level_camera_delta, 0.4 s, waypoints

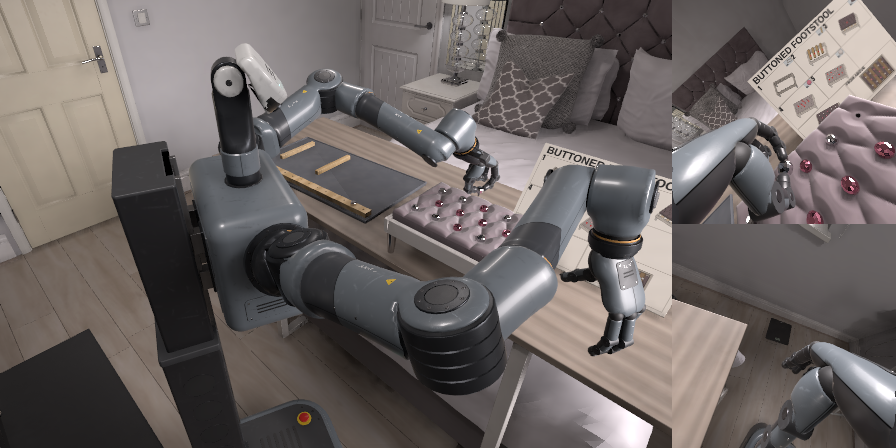R 406 524 512, -16 89 42, 34 45 -83, 96, tips 17 -13 122, 29 102 125, 6 107 124, -18 107 121. L 361 574 987, 0 100 1, -82 1 -57, 6, tips 16 -30 107, 25 -61 109, 6 -45 64, -14 -43 56. Base. Camera 767, -1 56 83, 100 2 0

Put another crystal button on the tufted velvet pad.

R500500500500500500500t500500500i501503498m500500500r500500500 L593507427500515499494t502493497i499507496m500500500r500500500 B500500500
